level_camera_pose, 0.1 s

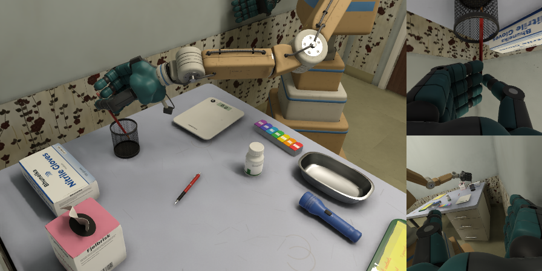R 257 520 1664, -55 7 -83, -78 33 54, 156, tips 0 -96 181, 43 93 184, 14 93 184, -14 93 184, -43 93 184. L -259 520 835, -89 44 9, -10 0 -99, 0, tips 0 31 182, 43 8 168, 14 8 168, -14 8 168, -43 8 168. Camera 714, 2 62 79, 100 -3 0
R564630666445507417422533554156t500500500i500500500m500500500r500500500l500500500 L435630459411544509490500401000t500500500i500500500m500500500r500500500l500500500

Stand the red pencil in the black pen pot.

L436635459411544509490500401000t500495499i500502499m500502499r500502499l500502499
